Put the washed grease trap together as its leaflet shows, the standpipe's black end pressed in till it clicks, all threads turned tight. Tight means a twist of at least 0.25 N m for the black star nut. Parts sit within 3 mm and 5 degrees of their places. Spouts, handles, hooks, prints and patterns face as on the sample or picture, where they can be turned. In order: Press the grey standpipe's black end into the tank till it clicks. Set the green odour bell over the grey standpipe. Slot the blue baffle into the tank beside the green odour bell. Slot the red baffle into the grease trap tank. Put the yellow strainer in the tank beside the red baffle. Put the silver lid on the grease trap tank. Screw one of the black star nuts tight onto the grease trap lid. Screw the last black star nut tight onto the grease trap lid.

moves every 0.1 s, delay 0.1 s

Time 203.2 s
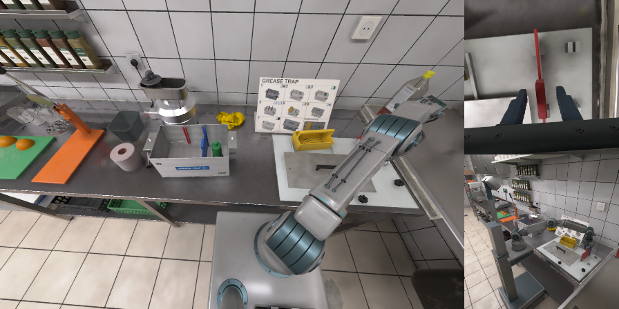C555 R680650378500599515600500494043e606577322 E503554

R500500500500500500462
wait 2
R500497500
R500495500
R500493499
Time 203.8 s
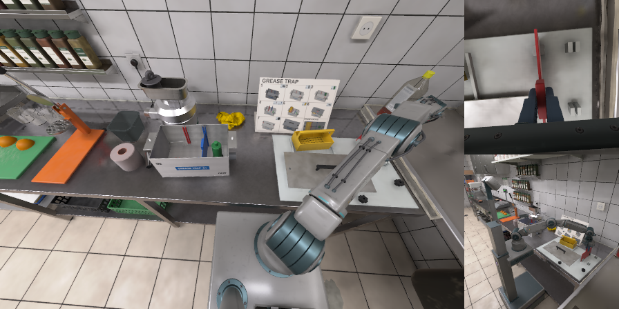C555 R680650378500599514600501494011e606577322 E503554

R500493499
hold
hold
hold
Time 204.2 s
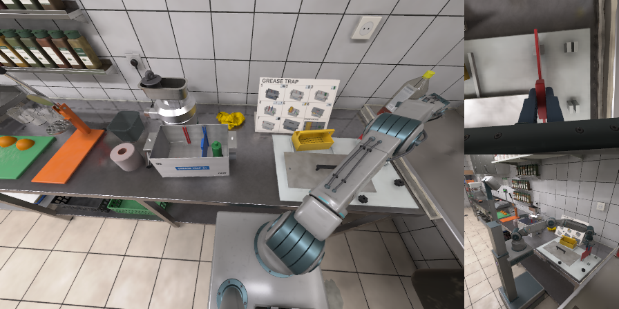C555 R680648378500599514600500494011e606576322 E503554

R500493500
R499486500
R498475500
R495468500
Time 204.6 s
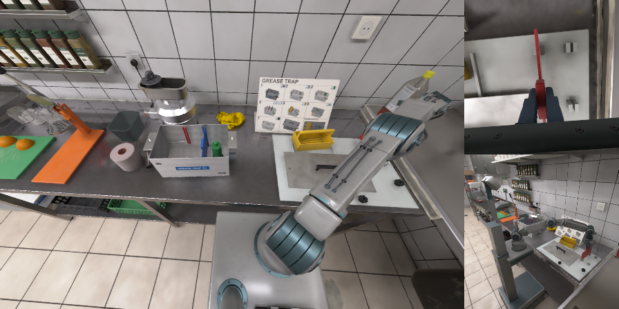C555 R680645378500599514600500494011e606575321 E503554

R483465499
R469465498500499500500e470457499
R457467498500498500500e461451498
R452472498500498500500
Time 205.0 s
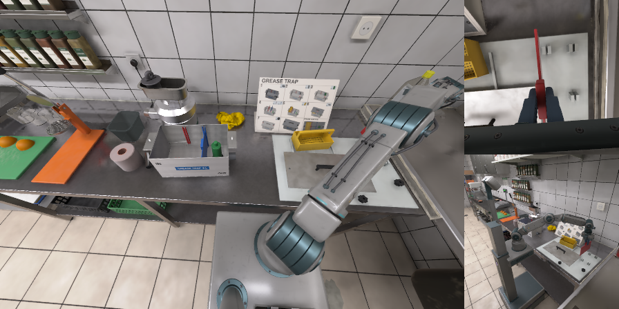C555 R673631377500599515600500495011e599564320 E503554

R450477497500498500500
R449479497500498500500
R448481497499498500500
R447483498499497501500
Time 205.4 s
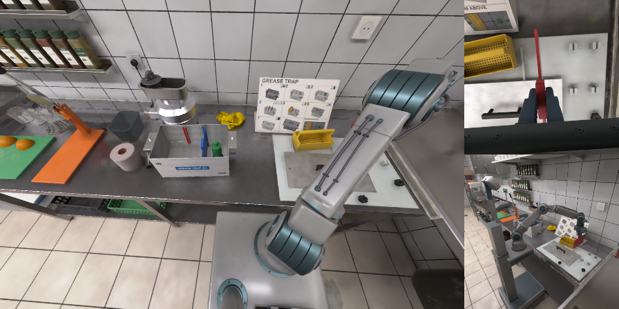C555 R652620376501599515600500498011e581544316 E503554

R447484498500497501500
R447484498
R446485497500498500500
R446487497500497500500
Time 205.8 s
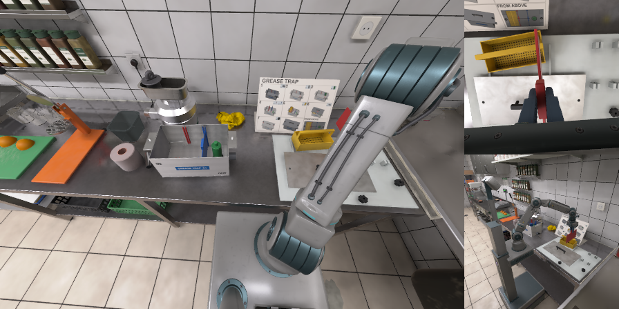C555 R629613375500599515600500501011e566532309 E503554

R446488497
R446488497499498501500
R446488498499497501500
R446489498500497500500
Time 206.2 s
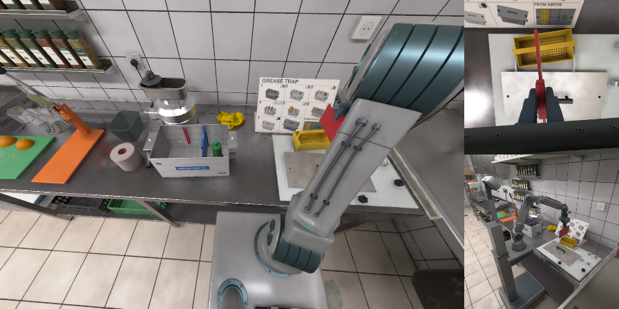C555 R605608374500599515600500504011e554524298 E503554

R446490497500498500500
R445490497500498501500
R446490497500498501500
R446491497500498500500
